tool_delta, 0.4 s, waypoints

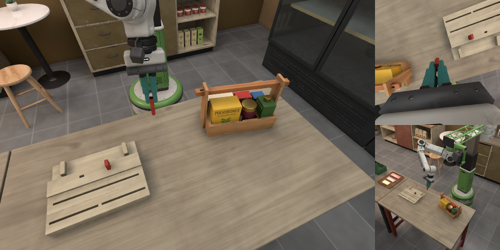R -103 354 414, 3 96 -27, -97 -3 -24, 9. Base. Camera 571, -1 75 66, 100 1 0

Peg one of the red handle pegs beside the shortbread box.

R463369455503469508491
